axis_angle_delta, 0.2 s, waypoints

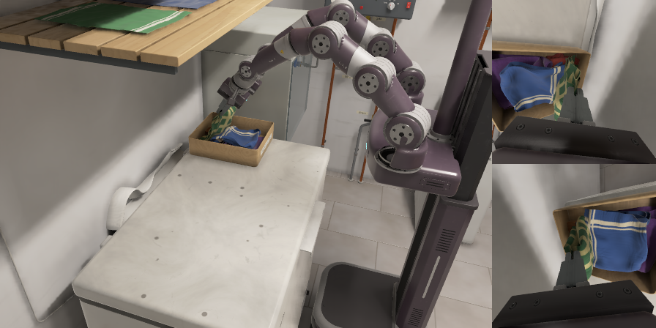R 662 -83 174, 53 15 -84, -85 0 -53, 2. L 663 28 183, 52 -17 -83, 85 -1 53, 4. Base. Camera 175 1255 812, 26 -80 -54, -95 -32 2

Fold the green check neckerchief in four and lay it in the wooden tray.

right position: -0.6 0.0 -0.4; rotation: 0.01 1.00 -0.01 1.7; gripper: 0.0
left position: -0.6 0.1 -0.4; rotation: -0.04 1.00 -0.01 0.5; gripper: 0.6
base: 0.0 0.0 0.0
